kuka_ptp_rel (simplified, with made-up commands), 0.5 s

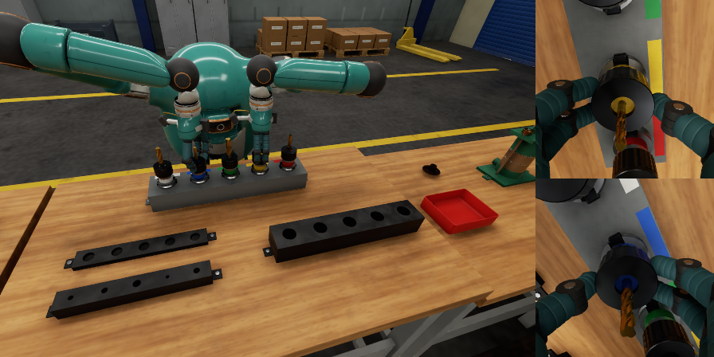R joints 140 61 -94 127 -64 75 113, 352 -80 122, -1 0 -100, -91 42 0, 37, tips 0 -27 145, 12 27 146, -12 27 146. L joints 113 61 -62 129 -72 95 -95, 350 100 121, -1 0 -100, -98 18 1, 37, tips 0 27 145, 12 -28 146, -12 -27 146. Torso joints 409. Base. Camera 969 -61 549, -74 22 -63, 26 96 3

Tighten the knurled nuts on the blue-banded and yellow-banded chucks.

R: PTP_REL {A1 0.12, A2 -0.08, A3 0.12, A4 -0.04, A5 0.16, A6 0.10, A7 0.08}
R: GRIP(44.4)
R: SET_thumb({thumb_x 0.0, thumb_y -33.5, thumb_z 11.8})
R: SET_index({index_x 0.0, index_y 25.7, index_z 7.4})
R: SET_middle({middle_x 0.0, middle_y 27.1, middle_z 7.5})
L: PTP_REL {A1 0.10, A2 0.09, A3 0.08, A4 -0.01, A5 0.16, A6 0.05, A7 -0.04}
L: GRIP(44.3)
L: SET_thumb({thumb_x 0.0, thumb_y 33.4, thumb_z 13.0})
L: SET_index({index_x 0.0, index_y -27.0, index_z 7.8})
L: SET_middle({middle_x 0.0, middle_y -25.7, middle_z 7.6})
